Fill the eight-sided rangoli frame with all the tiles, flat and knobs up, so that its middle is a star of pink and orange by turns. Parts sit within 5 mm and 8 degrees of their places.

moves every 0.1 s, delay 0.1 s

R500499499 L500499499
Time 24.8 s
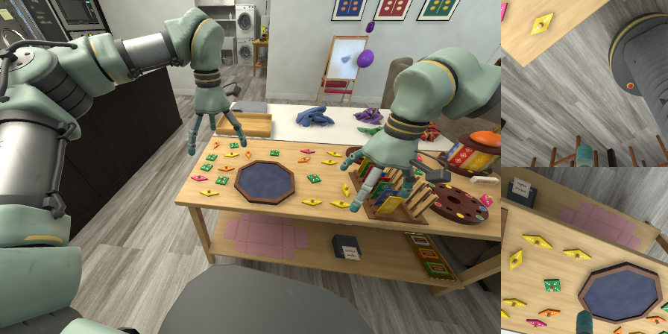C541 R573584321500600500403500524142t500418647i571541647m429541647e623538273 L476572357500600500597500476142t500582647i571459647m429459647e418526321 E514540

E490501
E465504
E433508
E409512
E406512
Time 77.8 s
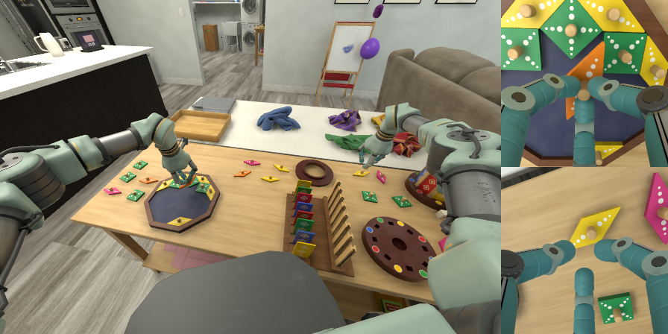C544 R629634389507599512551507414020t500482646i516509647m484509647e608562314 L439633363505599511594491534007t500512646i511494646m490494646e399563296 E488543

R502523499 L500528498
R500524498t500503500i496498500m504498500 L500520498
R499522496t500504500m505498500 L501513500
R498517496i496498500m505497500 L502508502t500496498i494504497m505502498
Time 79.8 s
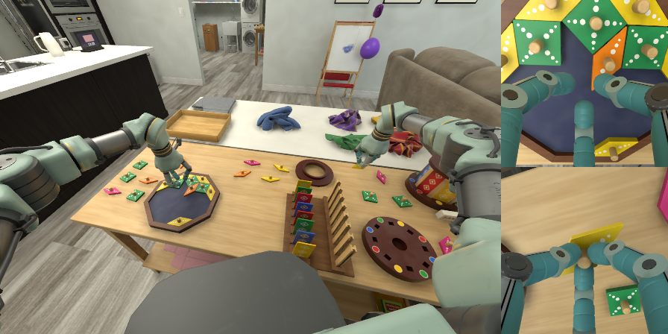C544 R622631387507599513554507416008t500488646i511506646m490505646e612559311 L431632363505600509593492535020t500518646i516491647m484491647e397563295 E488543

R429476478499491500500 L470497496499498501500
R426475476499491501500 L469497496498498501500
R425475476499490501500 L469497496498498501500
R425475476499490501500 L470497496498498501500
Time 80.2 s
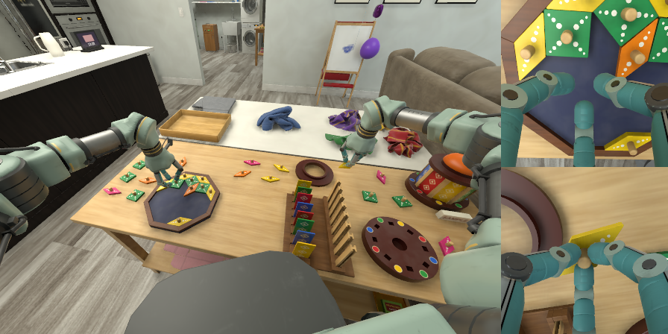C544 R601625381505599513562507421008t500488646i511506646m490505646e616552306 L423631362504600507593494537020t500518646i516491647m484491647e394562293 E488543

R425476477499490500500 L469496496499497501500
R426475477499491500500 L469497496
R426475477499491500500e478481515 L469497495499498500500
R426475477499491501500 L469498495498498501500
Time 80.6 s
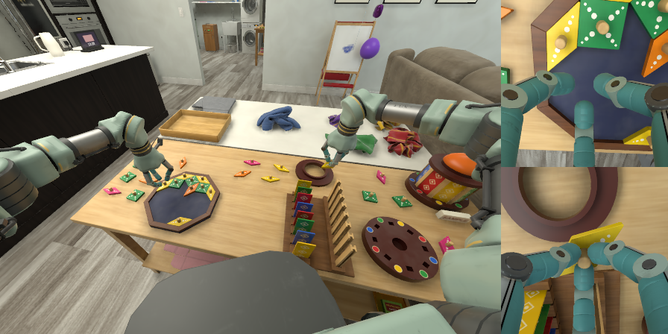C544 R579618374504599512569506428008t500488646i511506646m490505646e614547307 L414631361503600506592495539020t500518646i516491647m484491647e392561291 E488543

R426476476499490501500m508497496 L470499495498498501500
R426477476499490500500 L470499496498497501500
R425481477499490500500 L469500496
R425487477499490500500 L469500496499497501500
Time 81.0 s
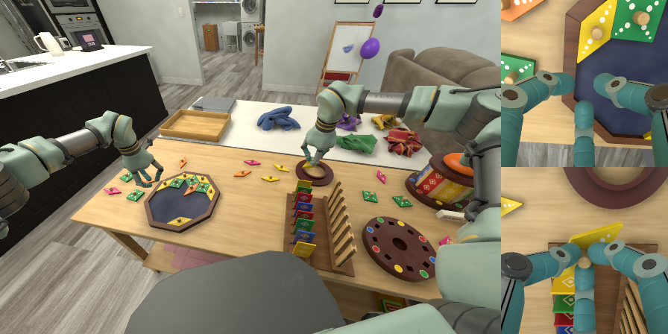C544 R556611368503599512576506436007t500488646i511506647m491505646e607541312 L404631360502600504591497542020t500518646i516491647m484491647e390561289 E488543

R424496477499490501500 L469500496499498501500
R424504476500490501500 L470501495499498501500
R424510476500490501500 L470500496499498501500
R425514476500491500500 L470501495498498501500
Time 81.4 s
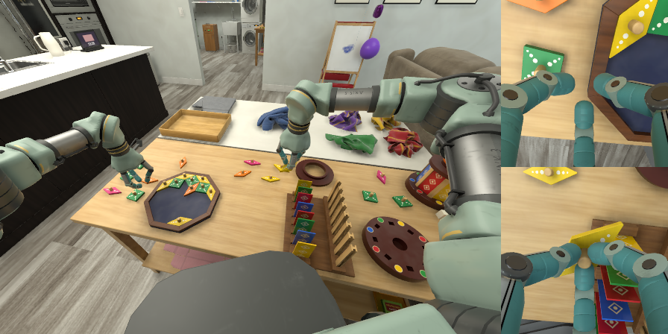C544 R536609362501599511582505443007t500488646i511506647m491505646e595539319 L396631360501600503590497544020t500518646i516491647m484491647e389561288 E488543

R425515476500491500500 L470501495498497501500
R426517477499491500500 L472501495
R426517477500490501500 L476501496499498501500
R426517477500490501500 L482500497
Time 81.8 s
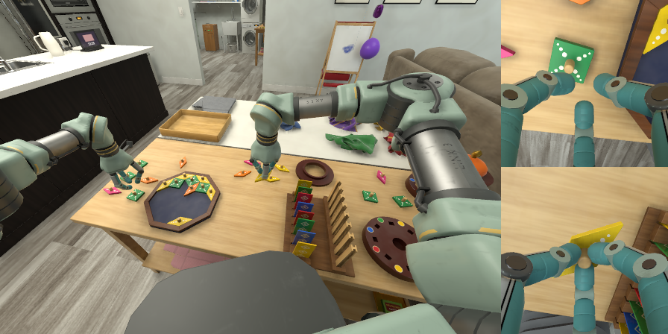C544 R511615354501599511588505452007t500488646i511506647m491505646e579541326 L386632358501600501589499546020t500518646i516491647m484491647e388561288 E488543

R426517476500490501500 L489499498
R426516477500490501500
R426517477500491501500
R426517477500491501500
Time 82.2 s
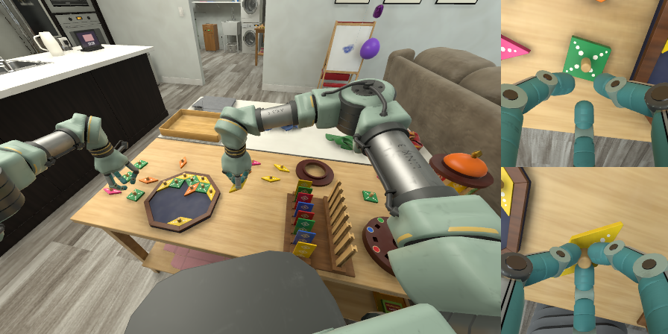C544 R488620348499599511592505461007t500488646i511506647m491505646e559544330 L382632358500600500588500547020t500518646i516491647m484491647e389562288 E488543

R426517476500490501500 L501498498
R430516477500490501500
R440513480500492501500
R454510485500494501500
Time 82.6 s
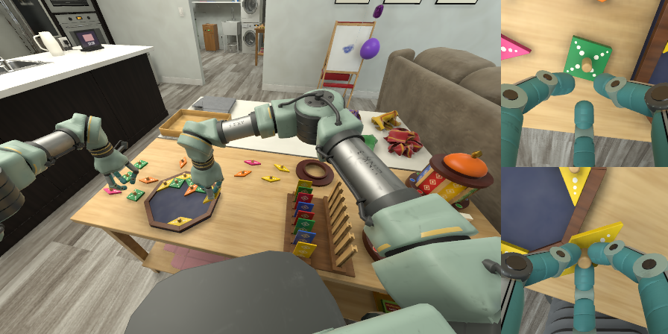C544 R465626341498599510596505471007t500488646i511506647m491505646e538549330 L382632358500600500588500547020t500518646i516491647m484491647e389562288 E488543

R472505490
hold
hold
hold
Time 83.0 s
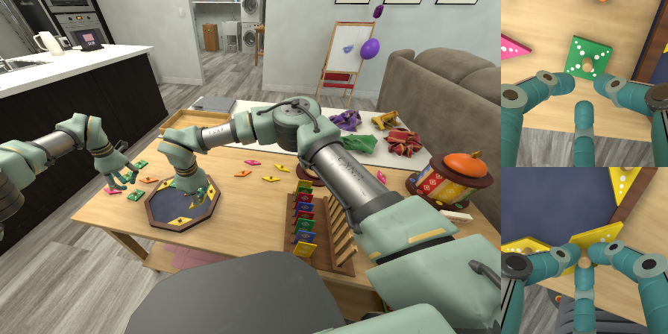C544 R456628338497599510597506475007t500488646i511506647m491505646e527552327 L382632358500600500588500547020t500518646i516491647m484491647e389562288 E488543

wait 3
R502499500
R504499500 L503498498
L504498498
hold
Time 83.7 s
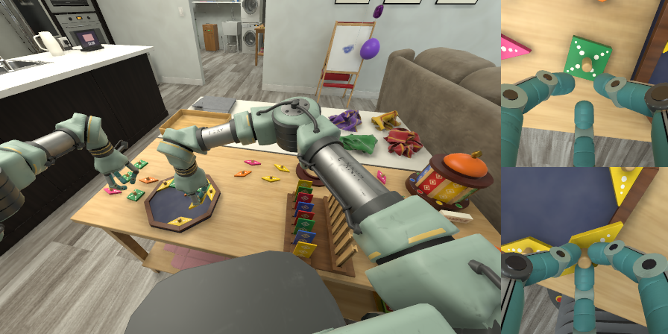C544 R456628338496599510597506475007t500488646i511506647m491505646e526552327 L382632358500600500588500547020t500518646i516491647m484491647e389562288 E488543

R502499500
hold
hold
R501513499498500499500 L502511498
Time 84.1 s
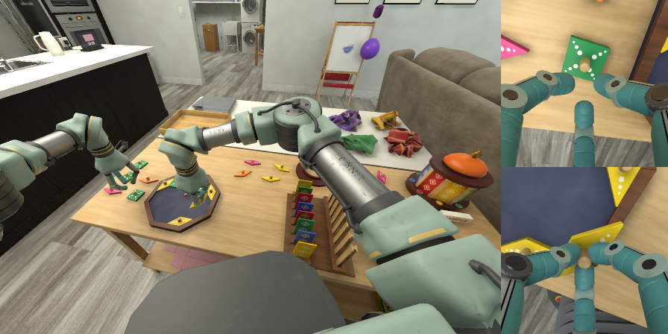C544 R456628339496599510597506475007t500488646i511506647m491505646e527552327 L383632358500600500588500547020t500518646i516491647m484491647e389562288 E488543

R501526499497501499500 L502524499
R501536499 L502534499
R501535500 L502534499t500497500i496502500m504503500
R501528500 L501526499t500496500i496503500
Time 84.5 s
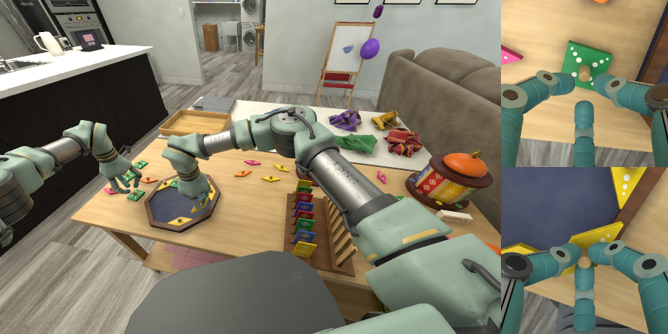C544 R456635339498600508596504474007t500488646i511506647m491505646e526556327 L383639358500600500588500547020t500518646i516491647m485491647e390565289 E488543

R502520499m507497497 L501518498i496503500m505503500
R503513497 L501509498t500496501i495503500m505503500
R504508497t500504498i494497497m505498498 L502505497t500496501i495502500m505503500
R504505497t500501499i498499499m502499499 L502501498t500499500i499500499m502501499
